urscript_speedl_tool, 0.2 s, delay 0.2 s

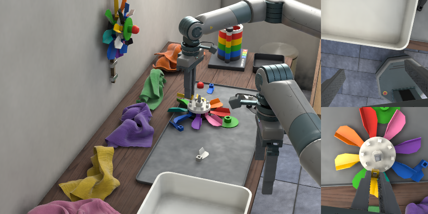R 108 966 1740, 0 100 0, -49 0 -87, 15. L 258 821 1074, 0 100 0, 3 0 100, 128. Camera 1048, 0 51 86, 100 0 0

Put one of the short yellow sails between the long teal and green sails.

speedl(in_tool([0.001, 0.002, 0.034, 0.00, 0.01, -0.03]), a=5) # right
rq_move(255) # right
speedl(in_tool([0.000, 0.000, 0.000, 0.00, 0.00, 0.00]), a=5) # left
rq_move(0) # left
